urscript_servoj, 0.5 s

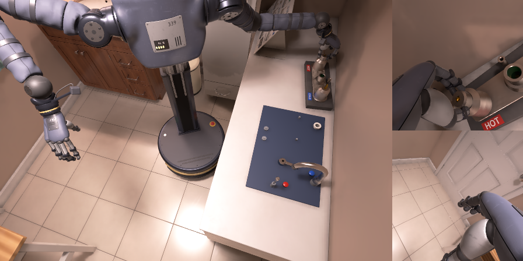R joints 22 122 -52 138 51 -23 61, 351 -409 323, 0 0 -100, 100 0 0, 96, tips 15 -12 123, 21 106 124, 4 106 125, -13 107 122, -28 104 102. L joints -36 29 75 76 40 -59 -6, 39 785 125, -11 -1 -99, -41 -91 5, 25, tips 16 -26 125, 24 -65 126, 6 -66 125, -10 -43 56, -22 -42 51. Torso joints 834. Base. Camera 800 -1 1011, -49 3 -87, 21 97 -8
servoj([0.3906, 2.1374, -0.9091, 2.4034, 0.8976, -0.3975, 1.0667]) # right
rq_move(0) # right
set_thumb([0.015, -0.012, 0.123]) # right
set_index([0.021, 0.106, 0.124]) # right
set_middle([0.004, 0.106, 0.125]) # right
set_ring([-0.013, 0.107, 0.122]) # right
set_little([-0.028, 0.104, 0.102]) # right
servoj([-0.6255, 0.5048, 1.3175, 1.3216, 0.6983, -1.0223, -0.1093]) # left
rq_move(189) # left
set_thumb([0.016, -0.026, 0.125]) # left
set_index([0.024, -0.065, 0.126]) # left
set_middle([0.006, -0.066, 0.125]) # left
set_ring([-0.010, -0.043, 0.056]) # left
set_little([-0.022, -0.042, 0.051]) # left
set_torso([0.834])
set_base([0.000, 0.000, 0.0000])

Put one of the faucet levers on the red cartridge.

servoj([-0.6253, 0.5053, 1.3167, 1.3215, 0.6968, -1.0230, -0.1084]) # left
rq_move(155) # left
set_thumb([0.016, -0.018, 0.125]) # left
set_index([0.025, -0.074, 0.126]) # left
set_middle([0.006, -0.073, 0.125]) # left
set_ring([-0.010, -0.042, 0.058]) # left
set_little([-0.022, -0.042, 0.053]) # left
set_base([0.000, 0.000, -0.0001])
